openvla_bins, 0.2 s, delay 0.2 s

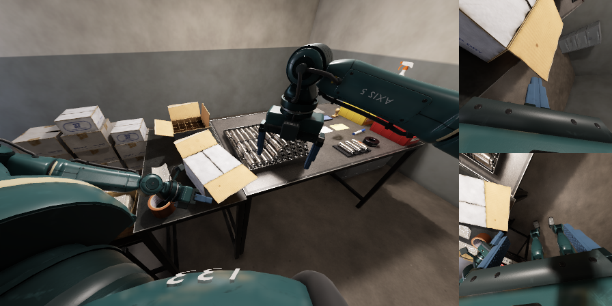R 139 9 399, 0 78 63, 89 28 -35, 110. L -79 175 566, 77 37 52, 60 -15 -78, 0. Camera 604, 0 -78 -63

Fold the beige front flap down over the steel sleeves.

128 128 128 128 128 128 255 137 123 131 128 128 128 0
